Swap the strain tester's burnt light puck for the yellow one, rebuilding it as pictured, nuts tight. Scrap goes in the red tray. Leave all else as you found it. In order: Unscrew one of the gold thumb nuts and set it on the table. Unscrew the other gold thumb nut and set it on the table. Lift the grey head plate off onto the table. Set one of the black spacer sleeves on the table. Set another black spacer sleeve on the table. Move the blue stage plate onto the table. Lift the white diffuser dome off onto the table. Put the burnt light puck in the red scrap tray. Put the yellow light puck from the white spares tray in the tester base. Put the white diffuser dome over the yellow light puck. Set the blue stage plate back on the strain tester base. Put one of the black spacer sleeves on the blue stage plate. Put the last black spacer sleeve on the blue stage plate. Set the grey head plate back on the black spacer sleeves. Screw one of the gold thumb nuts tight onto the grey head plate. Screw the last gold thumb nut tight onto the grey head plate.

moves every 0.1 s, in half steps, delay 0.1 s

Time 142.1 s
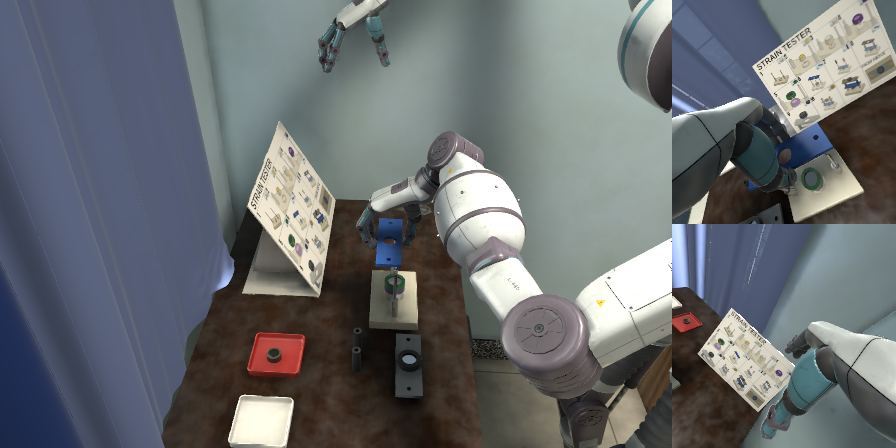C536 R510626590500600500401500484119t521486652i530630654m506630655e614495574 L525695504498600500600502492049t520477653i534408655m509407655e571654388

L508506500
L508506500
L510506499500498500500
L508506498t502484497m499508498
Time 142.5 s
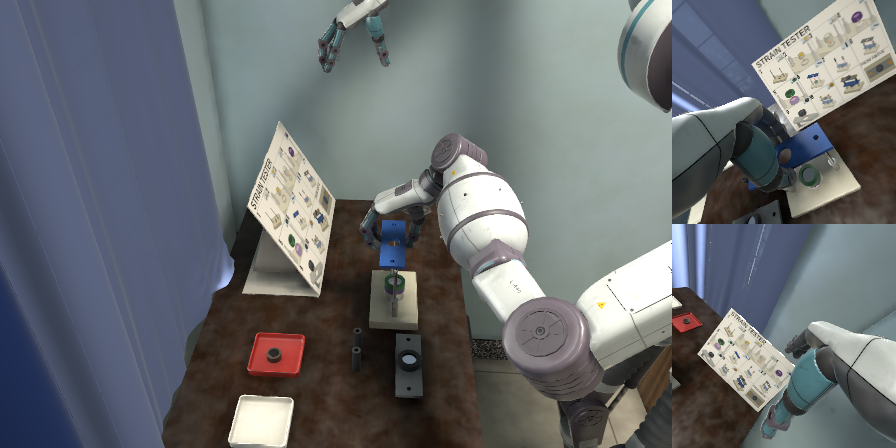C536 R510626590500600500401500484119t521486652i530630654m506630655e614495574 L527697504498600500600502493049t520477653i534408655m509407655e572655388

L508506498
L506508498
L504510499
L500512500
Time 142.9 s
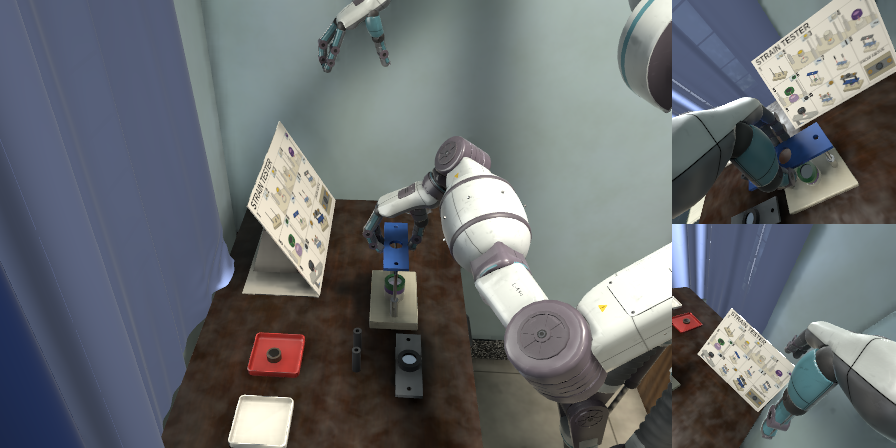C536 R510626590500600500401500484119t521486652i530630654m506630655e614495574 L529698504498600500600502494049t521477653i534408655m509407655e573656388

L500512500e500498500
L500510500
L500508500
L502512499
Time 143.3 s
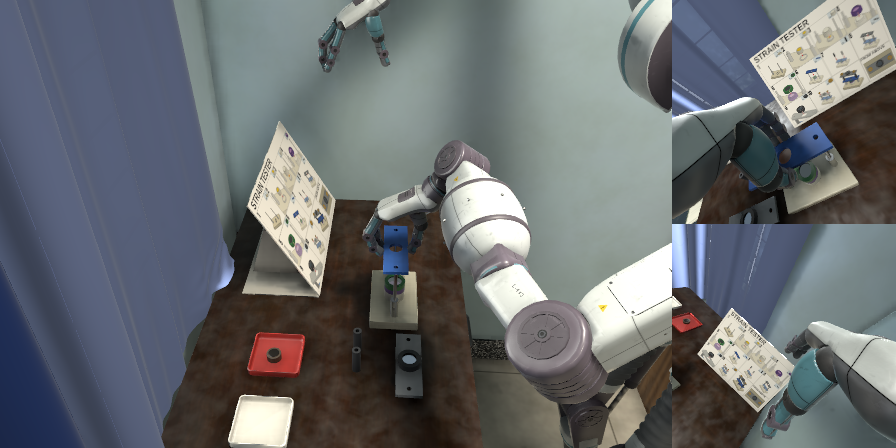C536 R510626590500600500401500484119t521486652i530630654m506630655e614495574 L528701504498600500600502494049t521477653i534408655m509407655e573656387

L500512500
L500510500
L500508500
L500506500
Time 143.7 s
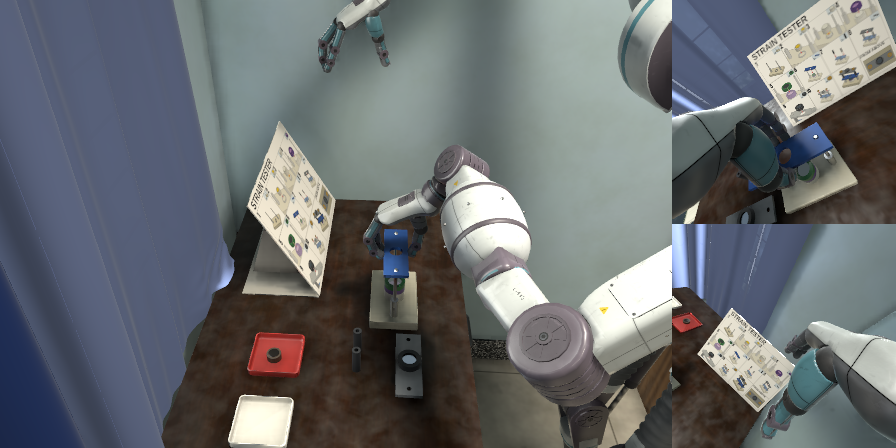C536 R510626590500600500401500484119t521486652i530630654m506630655e614495574 L529703504498600500600502494049t521477653i534408655m509407655e574657387

hold
hold
hold
hold
L500510500
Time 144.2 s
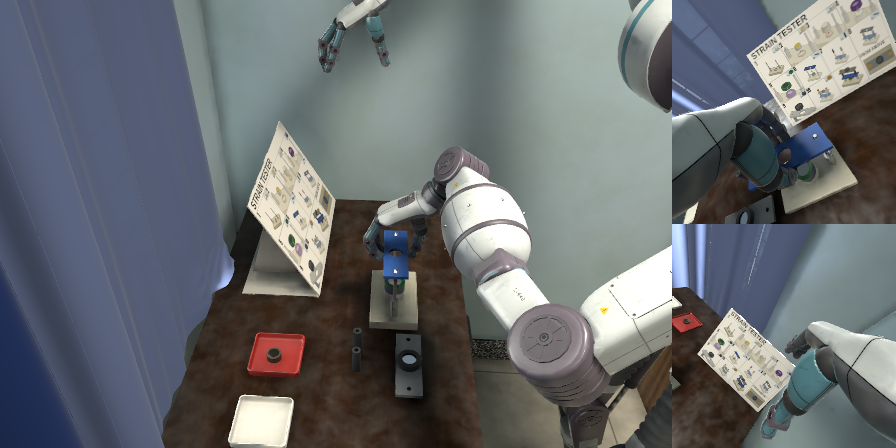C536 R510626590500600500401500484119t521486652i530630654m506630655e614495574 L529704504498600500600502494049t521477653i534408655m509407655e575658387

L500524500
L500534500
L500536500e506510500
L500538500e506508500
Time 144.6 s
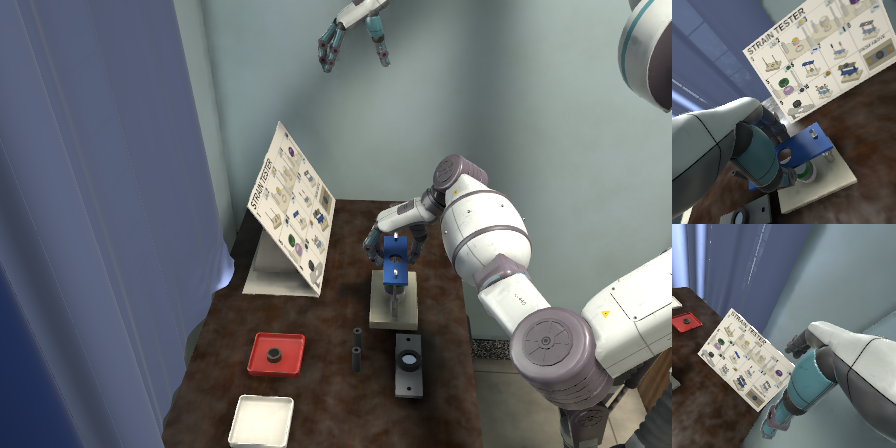C536 R510626590500600500401500484119t521486652i530630654m506630655e614495574 L529709504498600500600501494049t521477653i534408655m509407655e576660388

L500538500e508512500
L500538500e511514501
L500536500e511512501
L498526501501500498500e507506502
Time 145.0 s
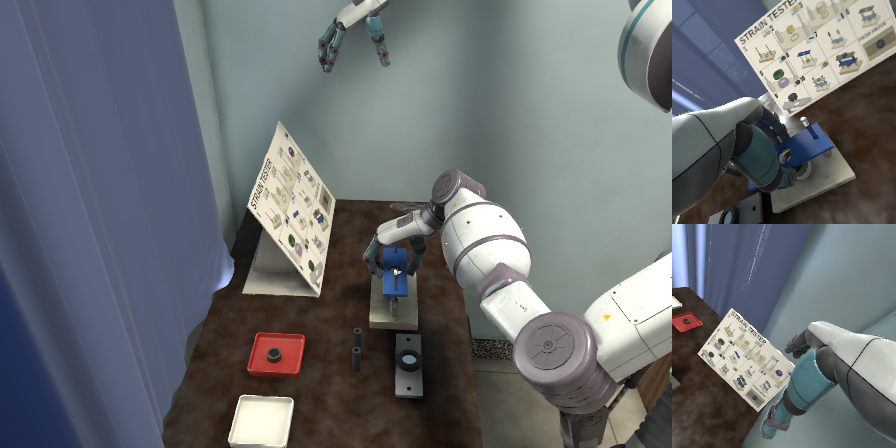C536 R510626590500600500401500484119t521486652i530630654m506630655e614495574 L529718504499600500600501494049t521477653i534408655m509407655e578662388

L500518500500500494500
L500514500500500492500
L498512501498500492500t501488498i500506499m500506498
Lt500496500i500502500m500502500
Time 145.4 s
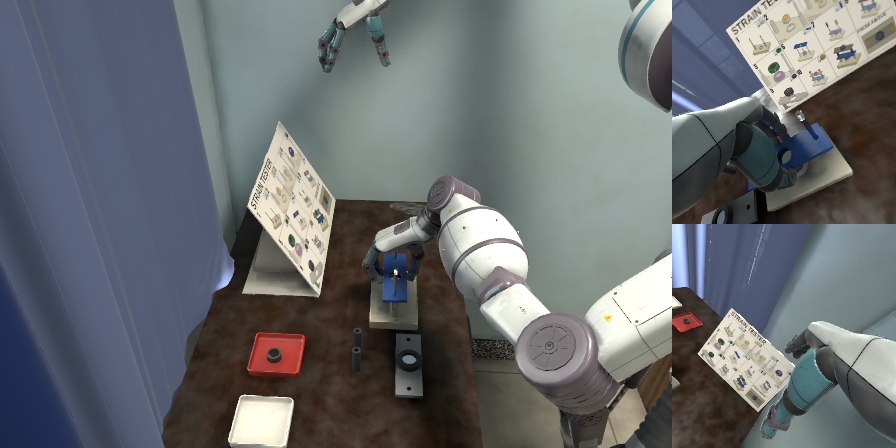C536 R510626590500600500401500484119t521486652i530630654m506630655e614495574 L529722504503600500600497493049t521477653i534408655m509407655e579663388

L500504500t500501500i500499500m500499500
hold
Li500499500m500499500
Lt500501500i500499500m500499500
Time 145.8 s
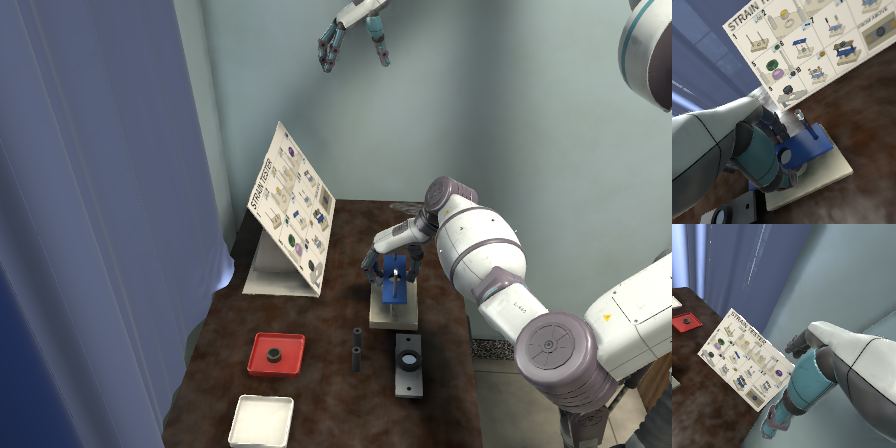C536 R510626590500600500401500484119t521486652i530630654m506630655e614495574 L529722504504600499600496494052t521479653i534406655m509406655e579663389

L500500500t500503500i500497500m500497500
Lt500507500i500493500m500493500
hold
Lt501504500
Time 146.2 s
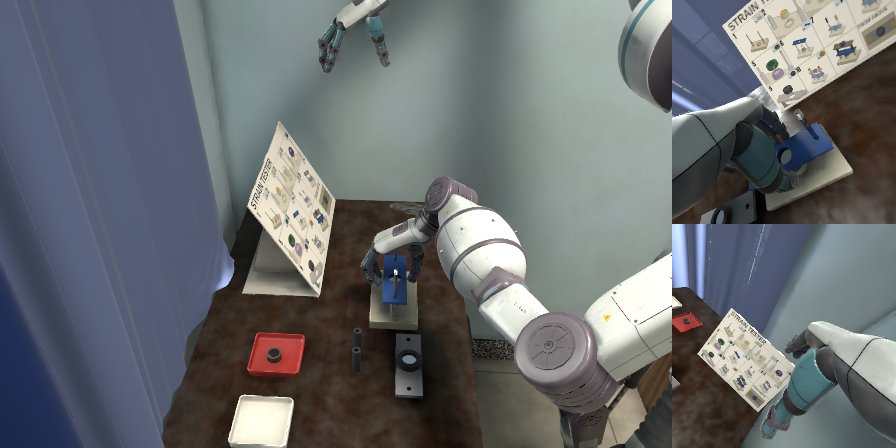C536 R510626590500600500401500484119t521486652i530630654m506630655e614495574 L529723504504600499600496494062t521483653i534402655m509401655e579663389

L500496500
L500484500
L500466500501500502500
L500444500
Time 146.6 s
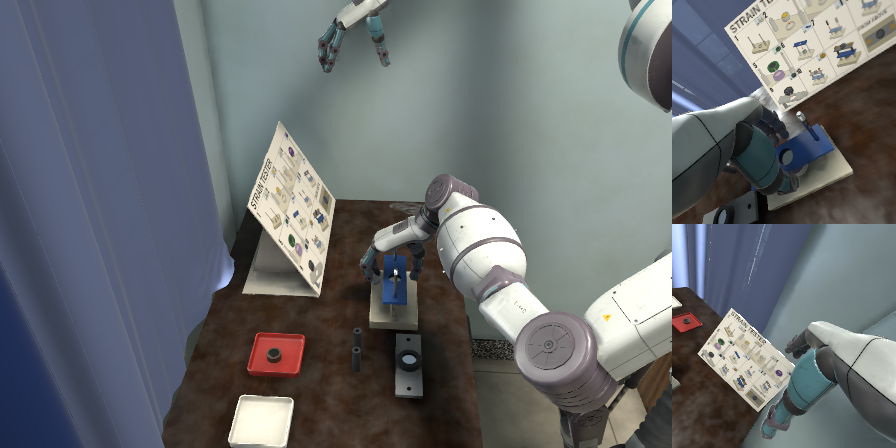C536 R510626590500600500401500484119t521486652i530630654m506630655e614495574 L529720504504600499600496494066t521486653i534399655m509399655e578663389

L502428499501500504500e480474495
L500418500501500504500e474468496
L499416498499500504500t500497500i500502500m500502500e477468498
L498418492499500504500t500493500i500505500m500506500e478470495
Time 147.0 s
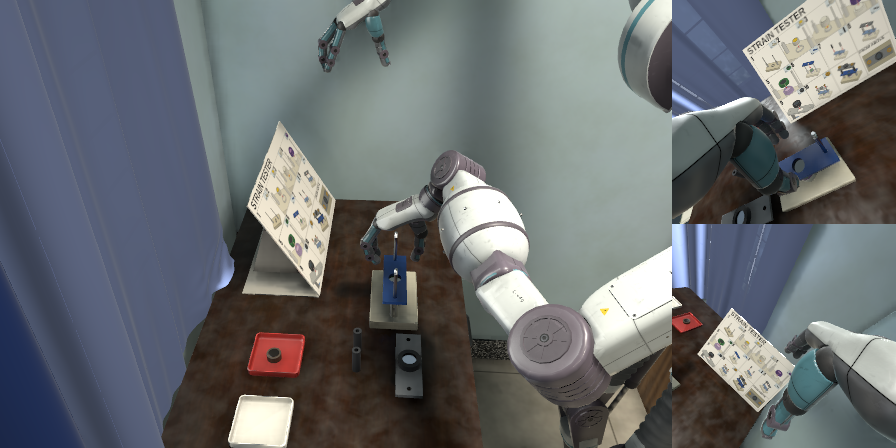C536 R510626590500600500401500484119t521486652i530630654m506630655e614495574 L529704504501600500600499494066t522486653i534399655m509399655e575658388

L489426480499500504500t500490500i500509500m500509500e481468484
L471458452t500489500i500510500m500511500e491476457
L456486425t500490500i500511500m500511500e501482434
L448506412499502498500t500491500i500506500m500506500e511486421
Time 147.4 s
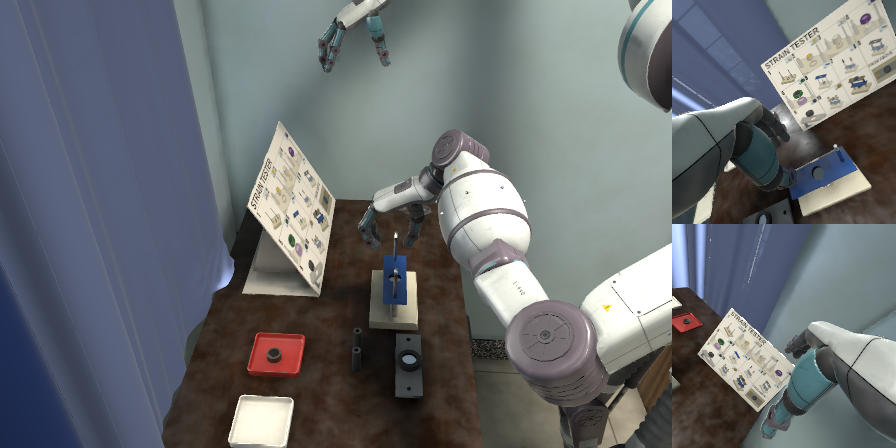C536 R510626591500600500401500484119t521486652i530630654m506630655e614495574 L524692497498600500600502493045t522475653i534409655m509409655e571652383

L446514413t500498500i500506500m500506500e515488422
L447530416t500497500i500504500e521494429
L456550425t499500500i500501500m500502500e527504435
L463568437501502502500t500493499i499503499m500503499e529512451
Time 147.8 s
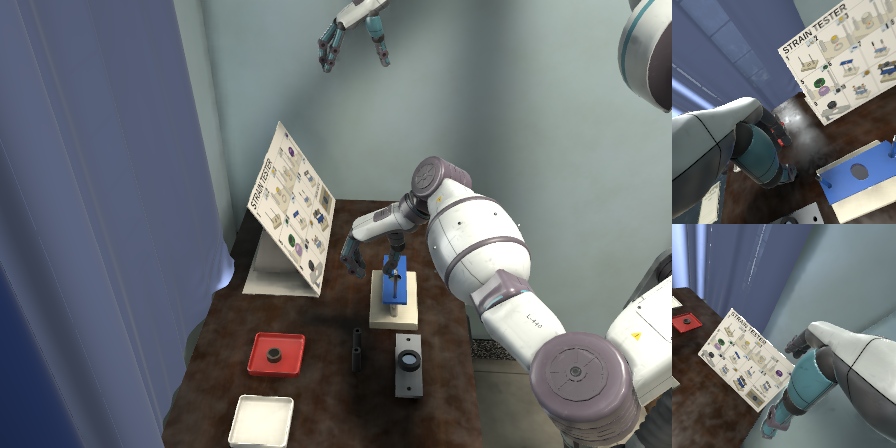C536 R510626590500600500401500484119t521486652i530630654m506630655e614495574 L514697478499600500600501492032t522469653i534417655m509417655e575650367

L469580450t500498500i500501500m500501500e530520463
L478582462t500497499i500503499m500502499e527524478
L484572471t500501500i500500501m500499500e521522486
L489552480e514516492
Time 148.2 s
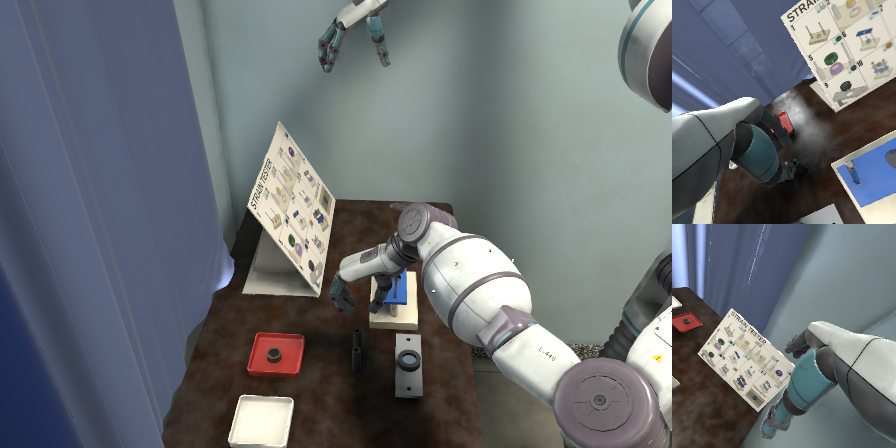C536 R510626590500600500401500484119t521486652i530630654m506630655e614496574 L508713467499600500600501491027t522466653i534419654m509418654e581653359

L493536487i500499500e511512495
L497518495
hold
hold
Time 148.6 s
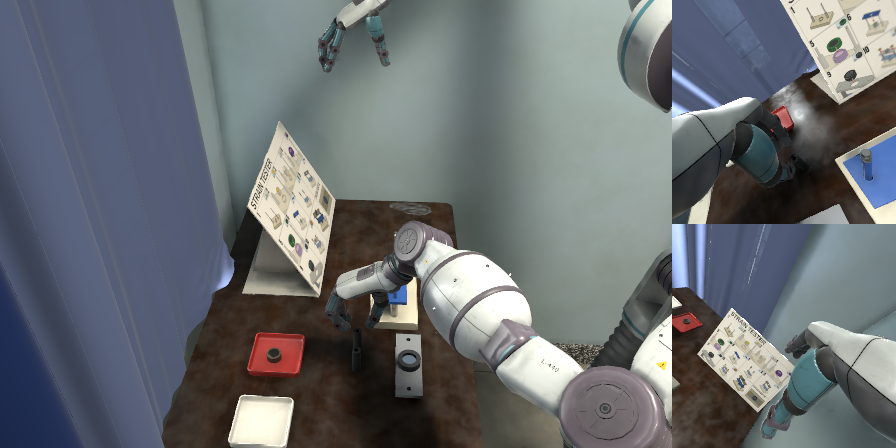C536 R510626590500600500401500484119t521486652i530630654m506630655e614495574 L506720465498600500600502491028t522466653i534418654m509417654e583656358

hold
hold
L502510506
L503524510
L502542508
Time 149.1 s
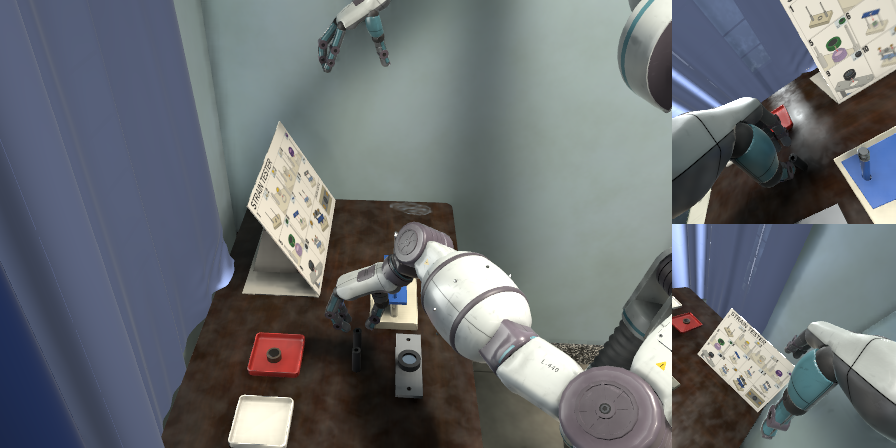C536 R510626590500600500401500484119t521486652i530630654m506630655e614495574 L507721466498600500600502491029t522466653i534418654m509417654e583656358

L501552504
L500558500e511518510
L500552500502500499500t500499500m500502500e508514508
L500540500t500496500i500504500m500505500e508512506
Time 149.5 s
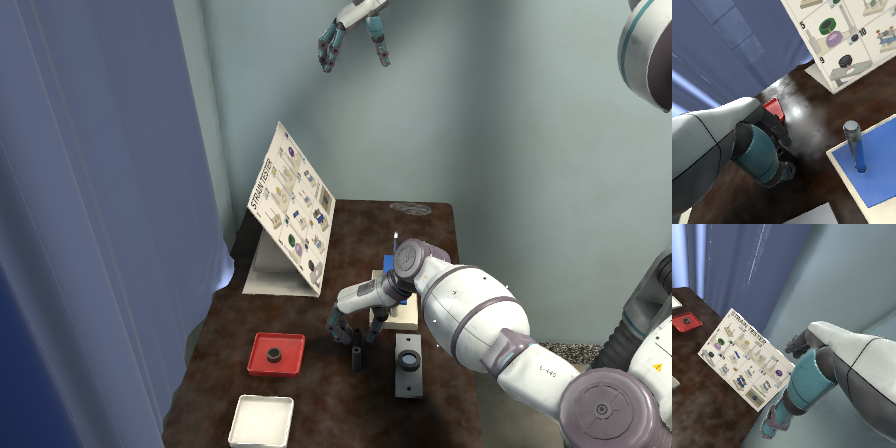C536 R510626590500600500401500484119t521486652i530630654m506630655e614495574 L507732466498600500600502492029t522466653i534418654m509417654e585660361

L502530501
L500516500i500504500m500505500
Lt500497500i500504500m500505500
Li500504500m500505500
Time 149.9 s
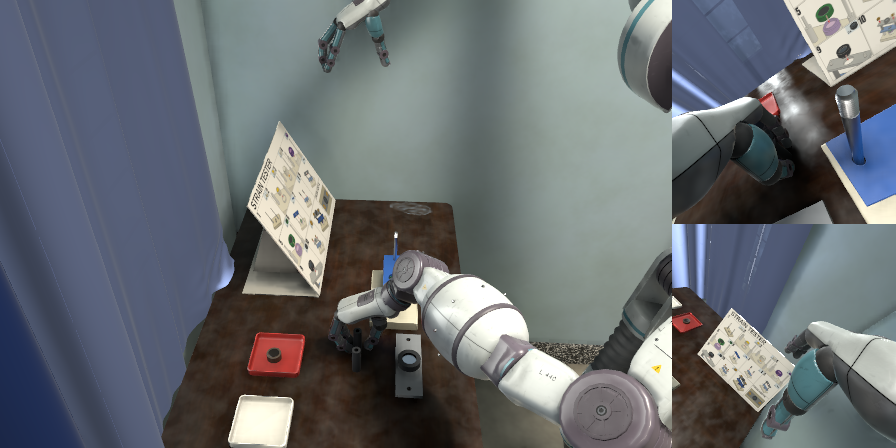C536 R510626590500600500401500484119t521486652i530630654m506630655e614495574 L507738467499600500600501492020t522463653i534422654m509423654e586663362

Lt500497500i500504500m500505500
Lt500497500i500504500m500505500
Lt500497500i500504500m500505500
Lt499497500i500504500m500505500
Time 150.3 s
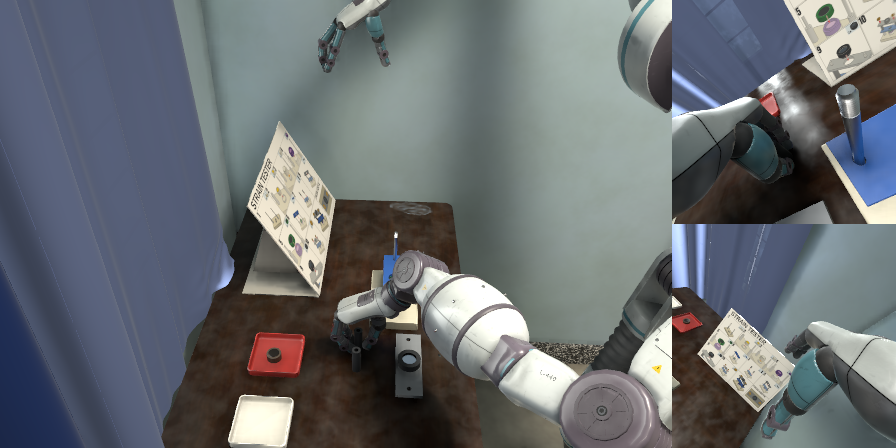C536 R510626590500600500401500484119t521486652i530630654m506630655e614495574 L507738467499600500600501492011t522459653i534427654m509429655e586663362

Lt499501500i500505500m500501500
Lt500499500i500501500m500501499
Lt501493498i499502499m500503498
Lt502487496i499503498m500506497
